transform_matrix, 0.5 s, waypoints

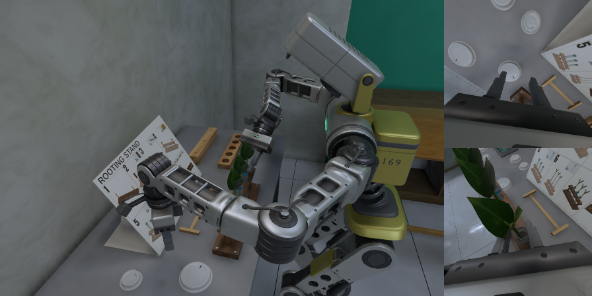R 353 71 161, 29 70 -66, 94 -35 4, 32. L 474 410 155, 0 0 -100, 49 -87 0, 48. Base. Camera 171 854 722, 27 -81 -52, -96 -29 -4
right matrix: 0.207 0.935 0.287 0.353 0.627 -0.352 0.695 0.071 0.751 0.036 -0.659 0.161; gripper: 0.032
left matrix: 0.873 0.488 0.002 0.474 0.488 -0.873 -0.003 0.410 0.001 0.003 -1.000 0.155; gripper: 0.048
base: 0.000 0.000 0.000

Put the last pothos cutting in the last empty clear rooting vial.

right matrix: 0.203 0.937 0.283 0.348 0.627 -0.347 0.698 0.060 0.752 0.036 -0.658 0.172
left matrix: 0.874 0.486 0.002 0.474 0.486 -0.874 -0.003 0.410 0.001 0.004 -1.000 0.155
base: -0.001 0.000 0.000
